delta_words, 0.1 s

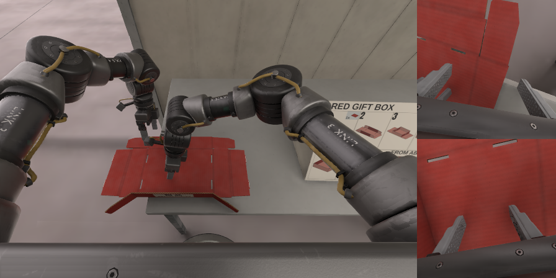R -144 622 306, -26 97 -1, -3 0 100, 72. L -238 595 441, 0 94 -34, 1 34 94, 110. Base. Head 0 55. Camera 1446, 0 82 57, 100 0 0

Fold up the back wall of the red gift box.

R down 1 near 20 tipaway 0 L down 1 near 13 B500500500
